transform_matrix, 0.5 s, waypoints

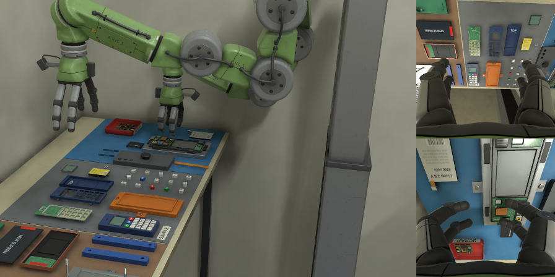R 433 -211 909, 1 0 -100, 0 100 0, 58, tips 18 -34 134, 18 40 139, -18 33 134, -18 -33 133. L 543 284 1110, 0 0 -100, 0 -100 0, 126, tips 18 74 147, 18 -74 147, -18 -74 147, -18 74 147. Base. Camera -27 1606 1616, 17 -92 -37, -98 -20 4
right matrix: -1.000 -0.005 0.008 0.433 -0.005 1.000 0.004 -0.211 -0.008 0.004 -1.000 0.909; gripper: 0.058; thumb: 0.018 -0.034 0.134; index: 0.018 0.040 0.139; middle: -0.018 0.033 0.134; ring: -0.018 -0.033 0.133
left matrix: 1.000 0.000 -0.003 0.543 0.000 -1.000 0.000 0.284 -0.003 0.000 -1.000 1.110; gripper: 0.126; thumb: 0.018 0.074 0.147; index: 0.018 -0.074 0.147; middle: -0.018 -0.074 0.147; ring: -0.018 0.074 0.147
base: 0.000 0.000 0.000

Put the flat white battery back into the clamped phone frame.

right matrix: -1.000 0.004 0.003 0.360 0.004 1.000 0.000 -0.292 -0.003 0.000 -1.000 0.899; gripper: 0.053; thumb: 0.018 -0.035 0.134; index: 0.018 0.034 0.134; middle: -0.018 0.034 0.135; ring: -0.018 -0.035 0.134
left matrix: 1.000 0.000 -0.003 0.542 0.000 -1.000 0.001 0.283 -0.003 -0.001 -1.000 1.110
